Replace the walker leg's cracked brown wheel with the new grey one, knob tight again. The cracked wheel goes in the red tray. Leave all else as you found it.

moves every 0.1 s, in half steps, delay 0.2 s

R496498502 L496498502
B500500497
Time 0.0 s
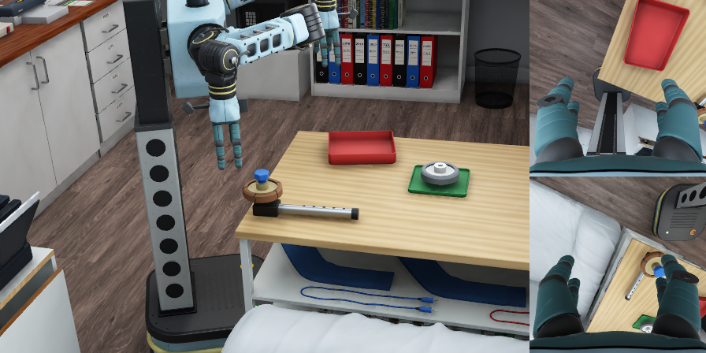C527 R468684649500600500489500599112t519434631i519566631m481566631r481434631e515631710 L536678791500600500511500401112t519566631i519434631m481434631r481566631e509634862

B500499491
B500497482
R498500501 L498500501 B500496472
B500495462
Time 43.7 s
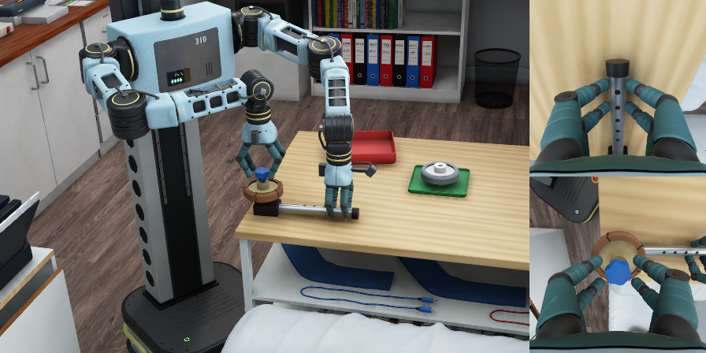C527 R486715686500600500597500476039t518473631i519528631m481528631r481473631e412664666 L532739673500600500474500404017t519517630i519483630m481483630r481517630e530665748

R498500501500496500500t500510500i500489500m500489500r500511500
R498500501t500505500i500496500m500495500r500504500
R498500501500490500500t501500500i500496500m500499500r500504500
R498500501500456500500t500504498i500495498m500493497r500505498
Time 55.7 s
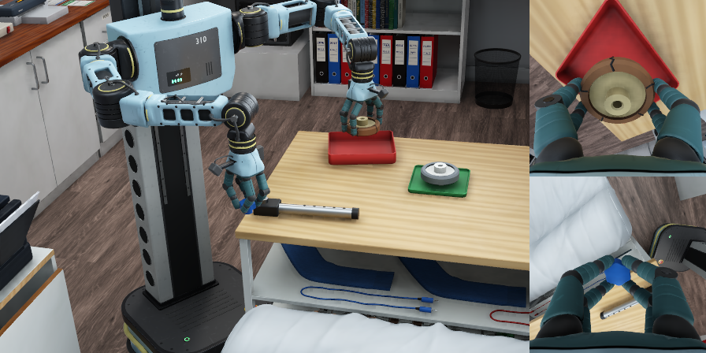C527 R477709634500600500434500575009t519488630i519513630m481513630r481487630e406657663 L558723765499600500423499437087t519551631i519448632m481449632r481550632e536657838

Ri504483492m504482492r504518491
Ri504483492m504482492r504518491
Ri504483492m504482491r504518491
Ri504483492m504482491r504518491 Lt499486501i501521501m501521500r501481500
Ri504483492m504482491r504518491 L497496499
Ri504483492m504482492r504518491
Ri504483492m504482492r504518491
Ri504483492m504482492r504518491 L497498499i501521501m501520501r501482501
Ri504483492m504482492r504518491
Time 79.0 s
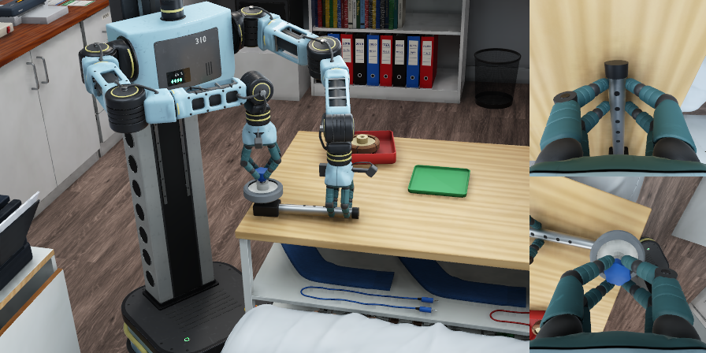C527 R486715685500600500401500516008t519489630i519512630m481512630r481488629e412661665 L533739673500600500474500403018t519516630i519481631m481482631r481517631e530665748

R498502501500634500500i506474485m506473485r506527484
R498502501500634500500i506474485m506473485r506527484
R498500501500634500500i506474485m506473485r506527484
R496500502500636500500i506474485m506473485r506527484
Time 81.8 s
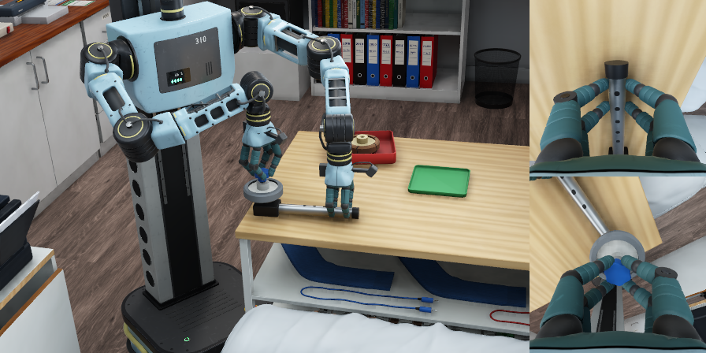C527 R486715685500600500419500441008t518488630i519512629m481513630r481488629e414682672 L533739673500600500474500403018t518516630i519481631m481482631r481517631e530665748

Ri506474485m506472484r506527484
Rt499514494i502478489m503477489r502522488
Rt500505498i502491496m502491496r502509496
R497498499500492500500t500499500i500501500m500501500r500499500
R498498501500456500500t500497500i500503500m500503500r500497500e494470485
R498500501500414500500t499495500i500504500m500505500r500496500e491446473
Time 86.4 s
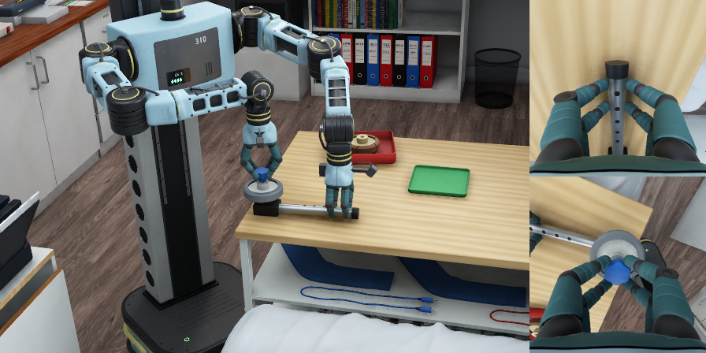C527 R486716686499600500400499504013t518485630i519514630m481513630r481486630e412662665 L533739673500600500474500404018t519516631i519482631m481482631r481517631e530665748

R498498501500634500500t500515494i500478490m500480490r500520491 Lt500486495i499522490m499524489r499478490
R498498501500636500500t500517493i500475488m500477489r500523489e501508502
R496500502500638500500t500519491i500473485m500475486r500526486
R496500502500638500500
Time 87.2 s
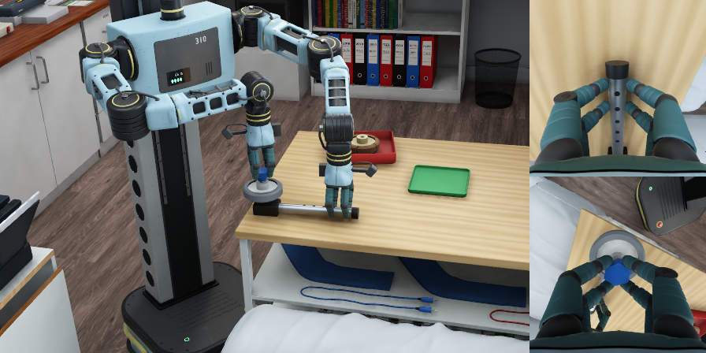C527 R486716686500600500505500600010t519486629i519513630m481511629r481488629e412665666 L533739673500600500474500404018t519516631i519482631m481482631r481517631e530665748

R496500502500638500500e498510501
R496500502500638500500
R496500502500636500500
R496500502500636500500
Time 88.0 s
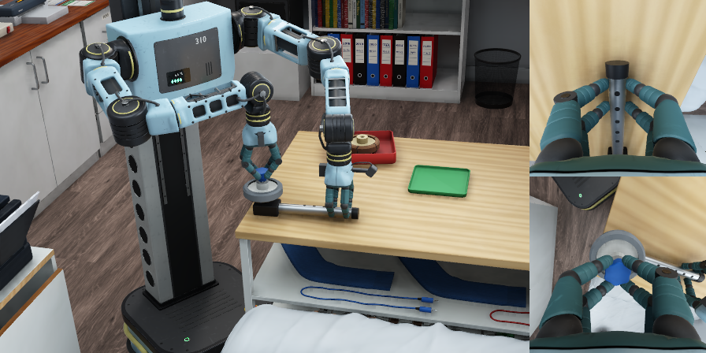C527 R486716685500600500600500499010t519487629i519513630m481511629r481488629e412669666 L533739673500600500474500404018t519516631i519482631m481482631r481517631e530665748

R496500502500638500500 Li499522491m499524489r499478490
R496500502500638500500 Li499522491m499524489r499478490
R496500502500636500500e502510504 Li499521491m499524489r499478490
R497500504500636500500 Li499521491m499524489r499478490
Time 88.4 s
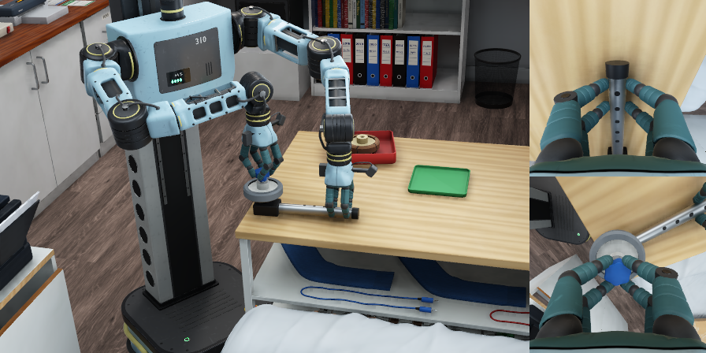C527 R486716685500600500567500425010t519487629i519513630m481511629r481488629e412671667 L533739673500600500474500404018t519516631i519482631m481482631r481517631e530665748

R497500504498636501500 Lt501487495i499521491m499524489r499478490
R498500501500638500500 Li499521491m499524489r499478490
R498500501500638500500i501473484m501476487r501524487 Li499521491m499524489r499478490
R498500501500638500500 Li499522491m499524489r499478490
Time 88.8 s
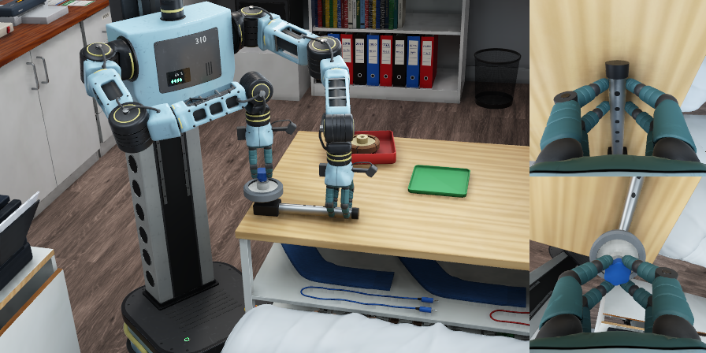C527 R486716686500600500481500402010t519487629i519513630m481511629r481488629e412674668 L533739673500600500474500404018t519516631i519482631m481482631r481517631e530665748

R498500501500630500500e504516507 Lt500486495i499522491m499524489r499478490
R498500501500592500500 Li499522490m499524489r499478490
Li499522491m499524489r499478490
Li499522491m499524489r499478490
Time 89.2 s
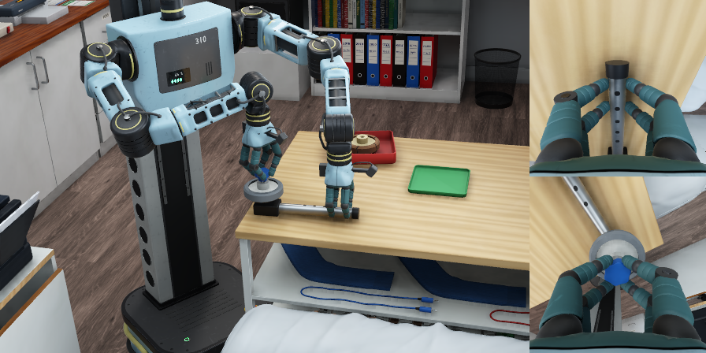C527 R486716685500600500422500437010t519486629i519513630m481511629r481488629e413677669 L533739673500600500474500404018t519516631i519482631m481482631r481517631e530665748

Rt499513495i501480490m501484493r501517492 Li499522491m499524489r499478490
Rt499512495i501481491m501485493r501516493 Lt500487495i499521491m499524489r499478490
R498500501500500500500t499509497i501485494m501488495r501512495
R498498501t500503499i500495498m500496498r500505498
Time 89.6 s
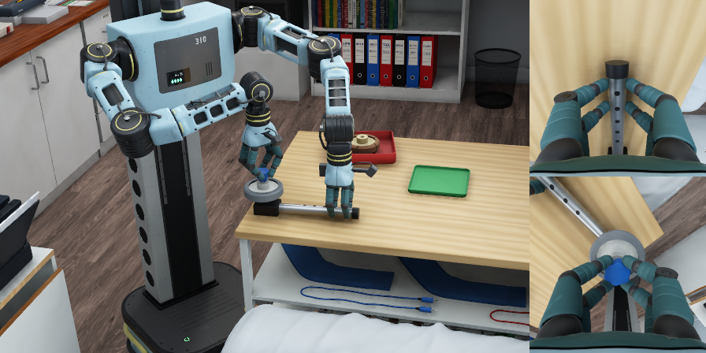C527 R486716686500600500415500447011t519486630i519513630m481511630r481488630e413678669 L533739673500600500474500404018t519516631i519482631m481482631r481517631e530665748

R498498501500492500500t500499500i500501500m500501500r500499500 Li499522491m499524489r499478490
R498498501500452500500t500497500i500503500m500502500r500497500
R498498501500408500500t500496500i500504500m500504500r500496500
R498498501500376500500t500488500i500511500m500514500r500487500
R498498501500366500500t499486500i500513500m500517500r500486500e498478492
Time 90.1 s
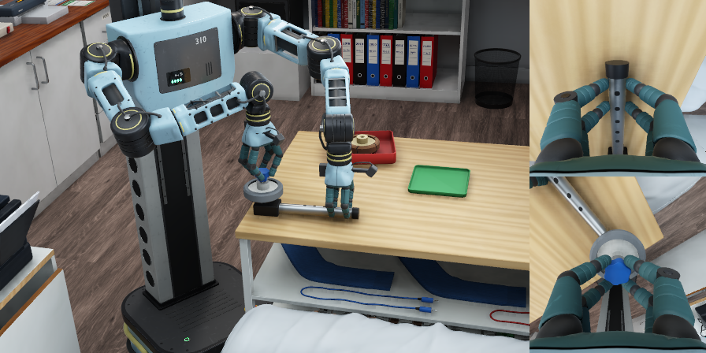C527 R486716686500600500430500429018t519483630i519517630m481514630r481484630e413677669 L533739673500600500474500404018t519516631i519482631m481482631r481517631e530665748

R496498502500362500500t499491501i500510501m500515501r500490501
R496498502500362500500t500498501i500504501m500506501r500496501
R498498501500362500500t500501501m500500501
R498498501500362500500i500499500
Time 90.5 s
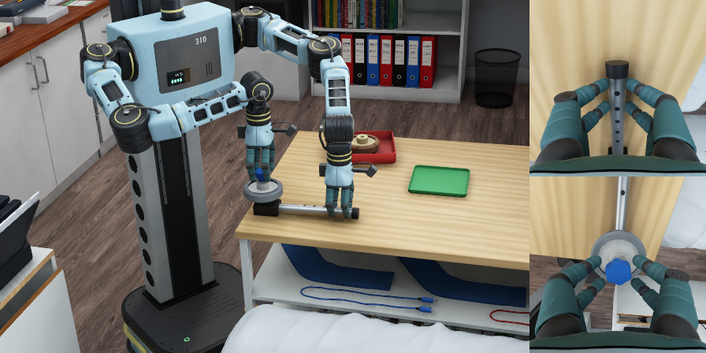C527 R486716685500600500494500400041t518471631i519528631m481529631r481473630e412674668 L533739673500600500474500404018t519516631i519482631m481482631r481517631e530665748

R498498501502362499500e499480494
R498500501500362500500
R498500501500362500500
R498500501500362500500
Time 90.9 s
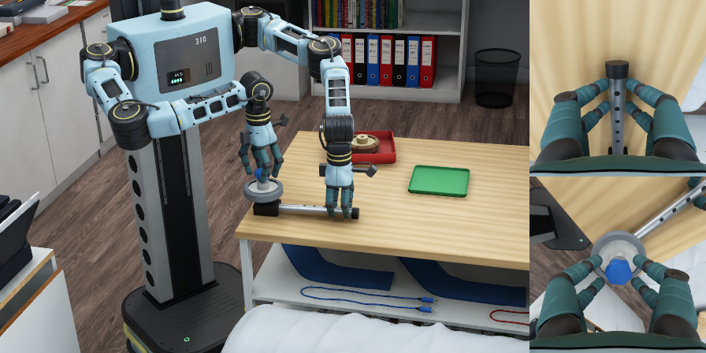C527 R486716686500600500569500428039t519472631i519528631m481528631r481473631e412671667 L533739673500600500474500404018t519516631i519482631m481482631r481517631e530665748

R498498501501362502500
R498498501501362502500
R498498501500362500500e501484497
R499500503500362500500
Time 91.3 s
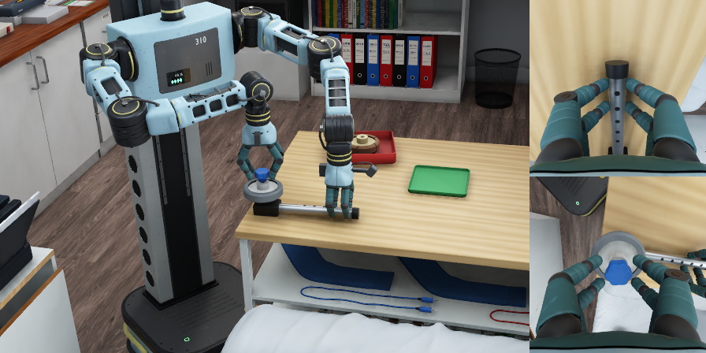C527 R486716685500600500599500513039t519472631i519528631m481527631r481473631e412669666 L533739673500600500474500404018t519516631i519482631m481482631r481517631e530665748

R498498501500362500500
R496498502500362500500
R498498501500360500500
R499500503500360500500e502488499
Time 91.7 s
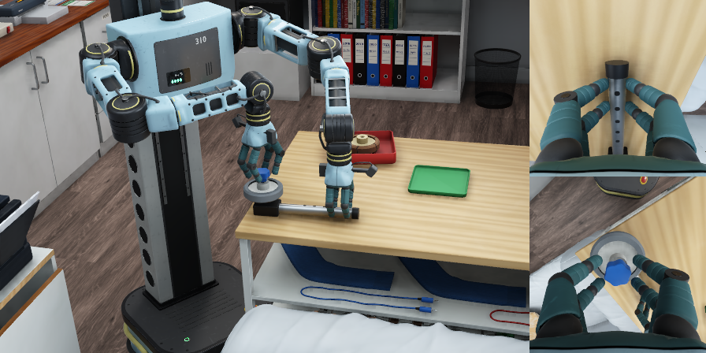C527 R486716685500600500558500582039t519472631i519528631m481527631r481473631e412666666 L533739673500600500474500404018t519516631i519482631m481482631r481517631e530665748

R499500503500362500500
R498498501500362500500
R496498502500362500500
R498498501500362500500
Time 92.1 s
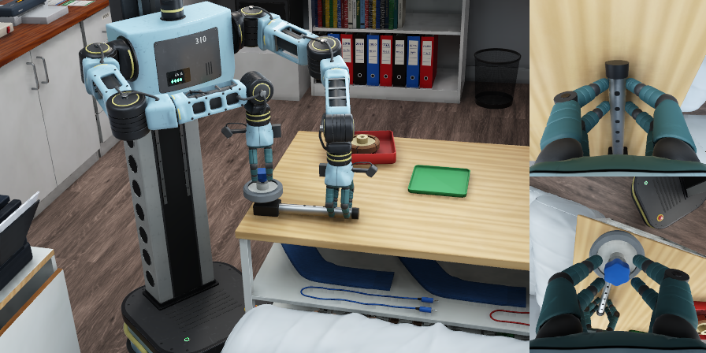C527 R486716685500600500478500598039t519472631i519528631m481527631r481473631e412664666 L533739673500600500474500404018t519516631i519482631m481482631r481517631e530665748

R498500501500362500500e502490499
R498498501500362500500
R498498501500362500500
R497498504500370500500
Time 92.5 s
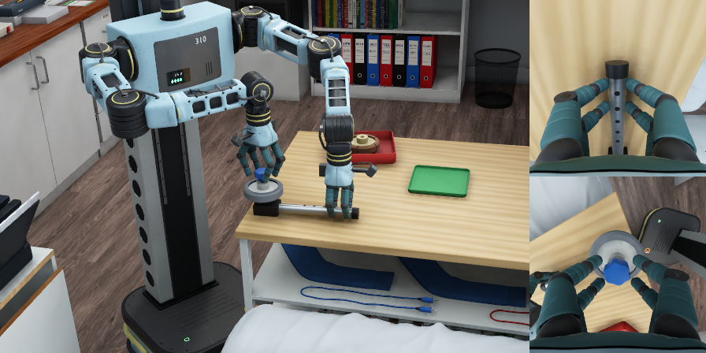C527 R486716685500600500413500550039t519472631i519528631m481527631r481473631e412663665 L533739673500600500474500404018t519516631i519482631m481482631r481517631e530665748

R499500503500408500500
R499500503499452498500
R498498501
R498498501500496500500
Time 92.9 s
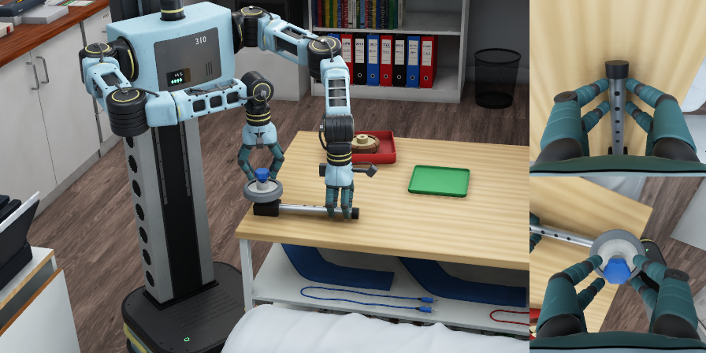C527 R486716686499600500400499494039t519472631i519528631m481527631r481473631e412663665 L533739673500600500474500404018t519516631i519482631m481482631r481517631e530665748

hold
R498500501500500500500
Rt500506500i500494500m500494500r500506500
Rt500512500i500488500m500488500r500512500
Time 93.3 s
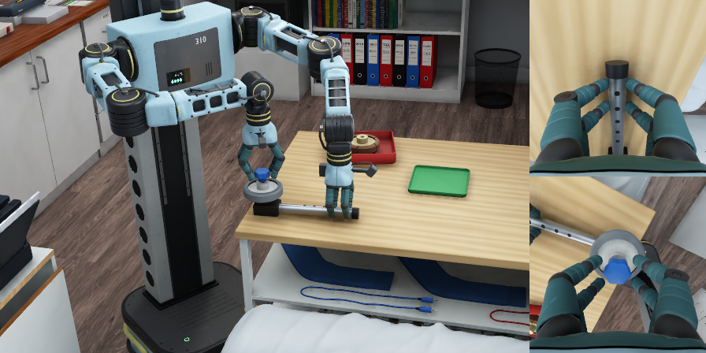C527 R486716685500600500401500490039t519472631i519528631m481527631r481473631e412663665 L533739673500600500474500404018t519516631i519482631m481482631r481517631e530665748

R498498501500502500500t500512500i500488500m500488500r500512500
R498498501500504500500i500491500
Rt500506498i500492497m500491497r500508497
R499500503500504500500t500511495i500483493m500483493r500516493
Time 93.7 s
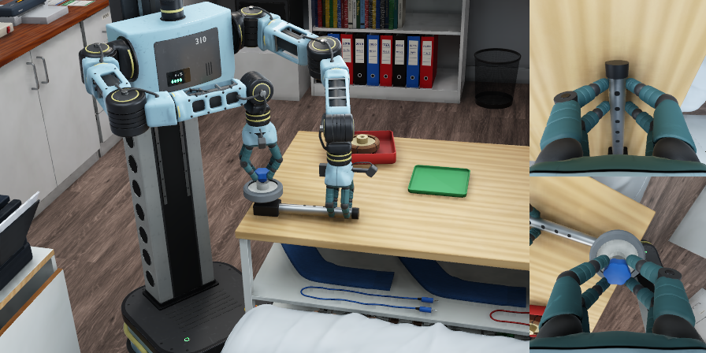C527 R486716685500600500400500491017t519483632i519517631m481516631r481484631e412663665 L533739673500600500474500404018t519516631i519482631m481482631r481517631e530665748

R498500501500510500500t500514493i500479490m500480490r500520490
R499500503500548500500t500512494i500481491m500482491e500496500
R496498502500590500500r500517492
R496498502500622500500
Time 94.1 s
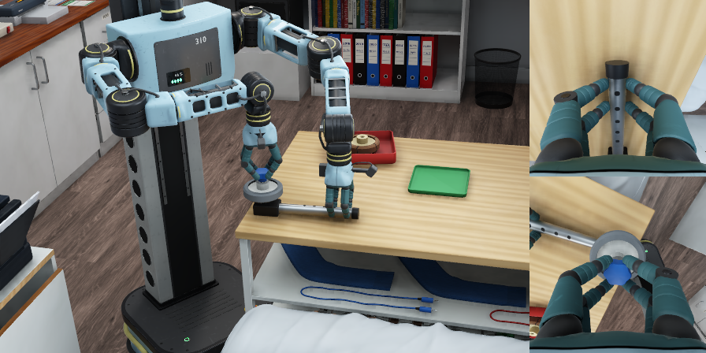C527 R486716685500600500400500500011t519486630i519514630m481512630r481487629e412663665 L533739673500600500474500404018t519516631i519482631m481482631r481517631e530665748

R498498501500634500500t499512495i500480490m500481491r500519491
R498498501500638500500t499514494i500477488m500479489r500522489
R498498501498638501500t499516493i500475486m500476487r500525487
R496498502498638501500e501506502
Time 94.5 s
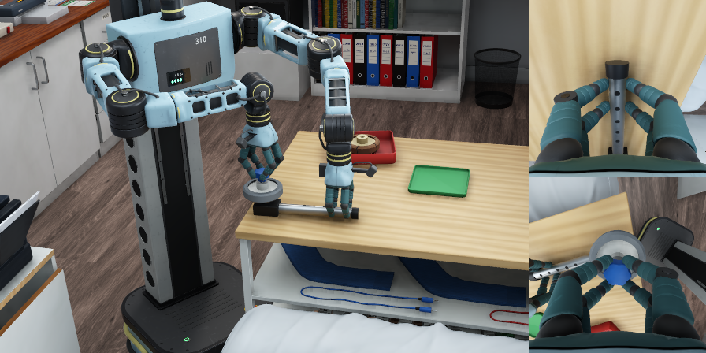C527 R486716685500600500427500569011t519486629i519513630m481512629r481487629e412664666 L533739673500600500474500404018t519516631i519482631m481482631r481517631e530665748

R497498504498638501500
R497498504499638498500
R497498504500638500500
R498498501500638500500e501508502
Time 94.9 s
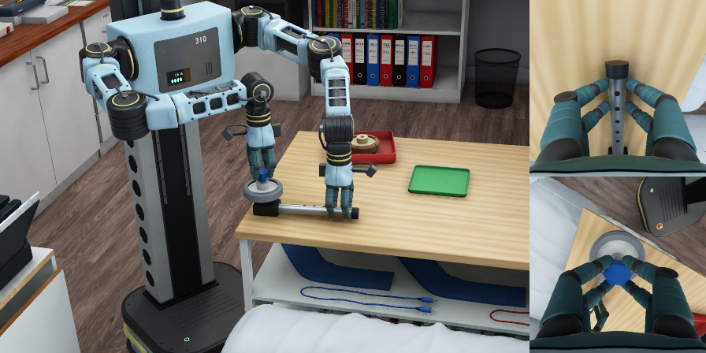C527 R486716685500600500501500600010t519487629i519513629m481512629r481488629e412665666 L533739673500600500474500404018t519516631i519482631m481482631r481517631e530665748

R498498501500638500500
R498498501500638500500
R496498502500638500500
R496498502500638500500e501508502
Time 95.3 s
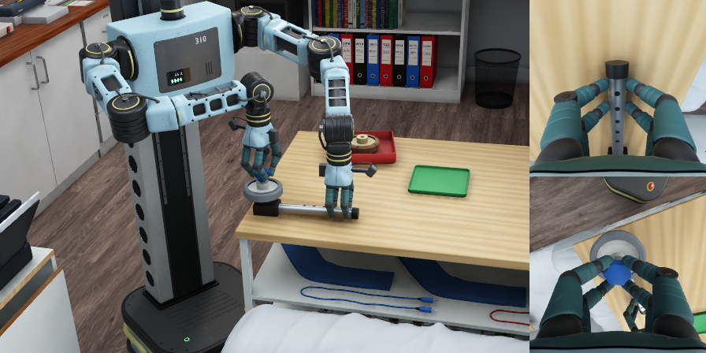C527 R486716685500600500575500567010t519487629i519513629m481512629r481488629e412667666 L533739673500600500474500404018t519516631i519482631m481482631r481517631e530665748

R496498502500638500500
R496498502500638500500
R496498502500638500500
R496498502500638500500
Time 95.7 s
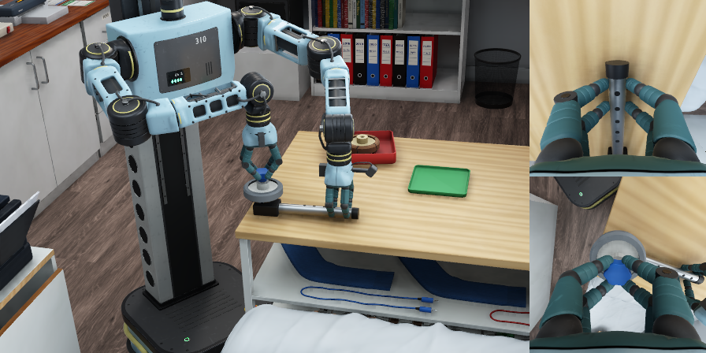C527 R486716685500600500600500490010t519487629i519513629m481512629r481488629e412669667 L533739673500600500474500404018t519516631i519482631m481482631r481517631e530665748

R496498502500638500500e502512504
R498498501500638500500
R498498501500638500500
R499498503500638500500
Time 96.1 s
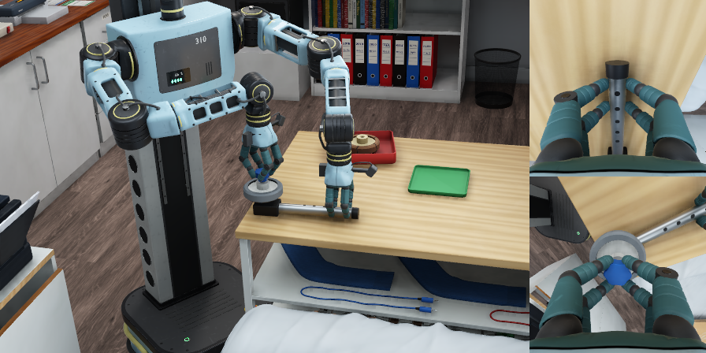C527 R486716685500600500560500420010t519487629i519513629m481512629r481488629e412671667 L533739673500600500474500404018t519516631i519482631m481482631r481517631e530665748

R497498504500638500500e503514505
R497498504498638501500
R496498502498638501500
R498498501498638501500
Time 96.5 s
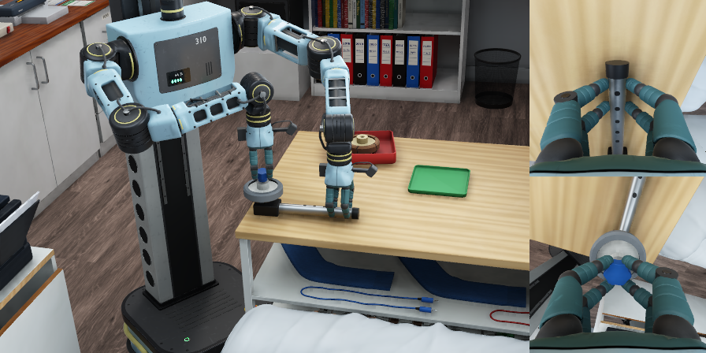C527 R486716685500600500492500400010t519487629i519513629m481512629r481488629e412674668 L533739673500600500474500404018t519517631i519482631m481482631r481517631e530665748

R498498501499630498500
R498498501499592498500
hold
hold
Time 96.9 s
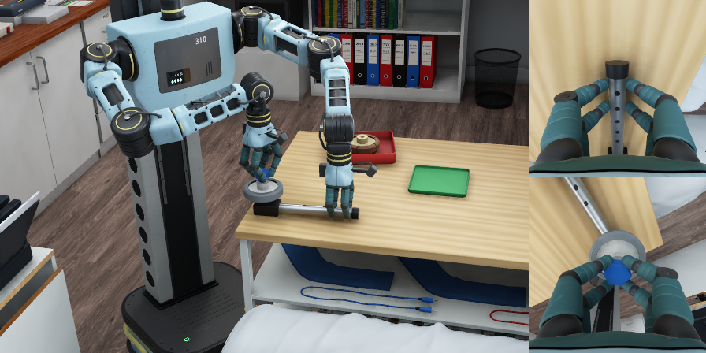C527 R486716685500600500423500436010t519487629i519513629m481512629r481488629e413677669 L533739673500600500474500404018t519516631i519482631m481482631r481517631e530665748

Rt499510496i500482491m500484492r500516492
Ri500483492
Rt500507497i500487494m500488495r500512495
Rt500503499i500495498m500496498r500504498
R497496504500492500500t500499500i500501500m500501500r500499500e501492497
R499496503500454500500t500497500i500503500m500503500r500497500e502484495
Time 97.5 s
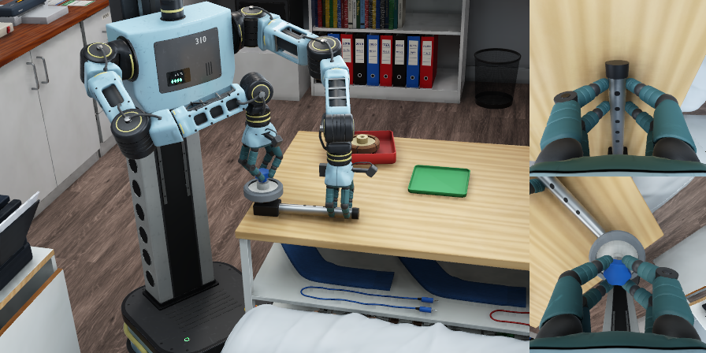C527 R486716685500600500416500446011t519486630i519513630m481512630r481487630e413678670 L533739673500600500474500404018t519516631i519482631m481482631r481517631e530665748

R498496501500410500500t500495500i500504500m500504500r500496500
R498498501500376500500t499488501i500511501m500513501r500488501
R498498501500364500500t499487501i500512500m500516501r500488501
R496500502500362500500t500492501i500509501m500512501
